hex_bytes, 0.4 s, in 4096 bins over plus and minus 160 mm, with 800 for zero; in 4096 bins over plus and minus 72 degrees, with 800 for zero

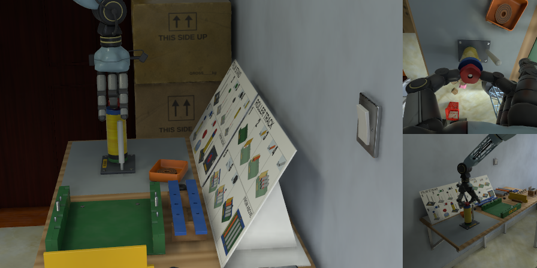R -257 539 1880, 1 100 1, 8 1 -100, 36, tips 0 -30 158, 30 110 168, 0 30 159, -30 107 171. Camera 723, 0 32 95, 100 1 0

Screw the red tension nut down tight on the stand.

7E67F27FE7F67FAC13E25800800800800783853800800800800800800
